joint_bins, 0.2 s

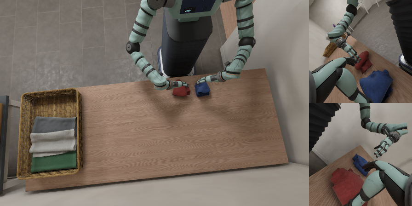R joints 38 40 -37 86 115 -74 -43, 468 -114 55, 1 24 -97, 3 97 24, 81, tips 13 -16 100, 18 95 100, 3 97 101. L joints 47 25 -28 90 103 -109 -9, 476 66 126, 0 7 -100, 2 100 7, 81, tips 13 27 94, 18 -105 94, 4 -106 95. Torso joints 285. Base. Camera 792 -304 1186, -20 1 -98, 10 99 -1

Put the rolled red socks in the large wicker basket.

127 124 127 121 126 129 123 255 128 128 128 128 128 128 128 128 128 128 128 128 128 128 128 128 255 128 128 128 128 128 128 128 128 128 128 128 128 128
